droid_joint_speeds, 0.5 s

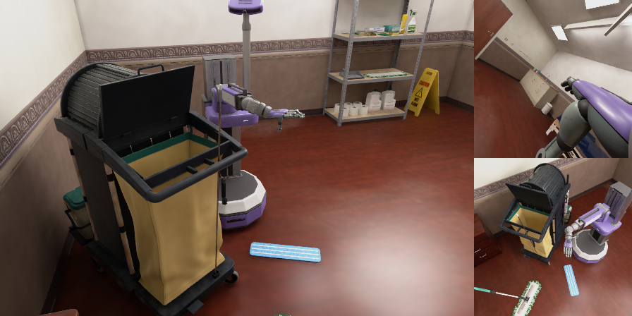R joints -6 97 36 66 -50 -68, 679 230 992, 38 50 -77, 48 60 63, 93, tips 15 -37 105, 21 131 99, 4 132 103, -13 132 100, -32 124 77. Torso joints 512. Camera 2171 -404 1652, -86 19 -47, 23 97 -2

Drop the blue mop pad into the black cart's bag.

[0.00, -0.33, 0.041, 0.18, -0.29, -0.95, 0.00, 0.000, 0.000, 0.000, 0.000, 0.000, 0.000, 0.000, 0.000, 0.000, 0.000, 0.000, 0.000, 0.000, 0.000, 0.000, 0.000]
